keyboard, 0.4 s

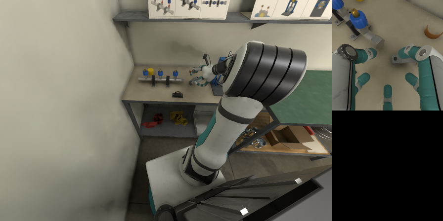R 210 473 646, -49 71 50, 79 60 -9, 73, tips 0 -45 147, 42 -14 147, 26 36 147, -26 36 147, -42 -14 146. Base. Camera 571, 0 80 61, 100 0 0

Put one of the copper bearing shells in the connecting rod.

> a27 r1 w13 i1 q14 l7
